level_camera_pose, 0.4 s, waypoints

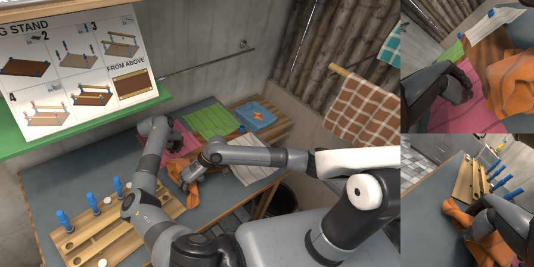R 24 913 587, 0 100 1, -90 0 -44, 28, tips 17 22 124, 25 65 124, 6 68 125, -13 57 121. L -57 896 771, 0 100 2, -79 1 -61, 3, tips 17 -37 122, 24 -57 123, 6 -57 124, -13 -54 121. Base. Camera 1730, 5 71 70, 100 -7 0
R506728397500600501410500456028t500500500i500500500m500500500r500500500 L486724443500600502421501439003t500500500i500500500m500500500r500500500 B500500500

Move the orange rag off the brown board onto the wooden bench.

R506729397500600500410500456006t500509499i500494500m500492500r500492500 L486729443500600501421501439008t499502501i500498501m500499501
